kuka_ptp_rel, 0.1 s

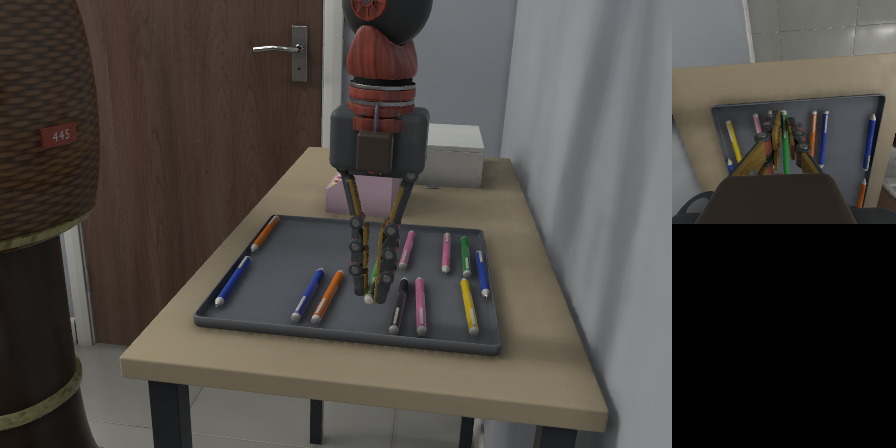R joints 6 54 22 72 0 32 72, 693 -70 65, -1 0 -100, -98 -22 1, 9. Torso joints 420. Base. Camera 893 -656 347, -36 87 -34, 92 39 2

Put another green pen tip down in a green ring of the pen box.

PTP_REL {A1 -0.44, A2 -1.13, A3 0.47, A4 1.12, A5 -0.06, A6 -0.92, A7 -0.01}
GRIP(0.4)
